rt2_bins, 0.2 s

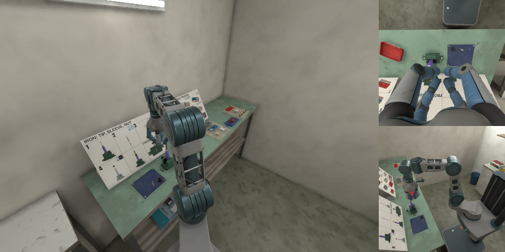R 506 -230 241, 0 0 -100, 68 73 1, 18, tips 0 -18 157, 18 0 157, 0 18 157, -19 0 157. Base. Camera 0 98 733, 56 -61 -56, -74 -68 0

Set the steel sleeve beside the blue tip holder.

0 140 103 130 128 128 128 226 128 128 128 128 128 128 128 128 128 128 128 128 128 128 128
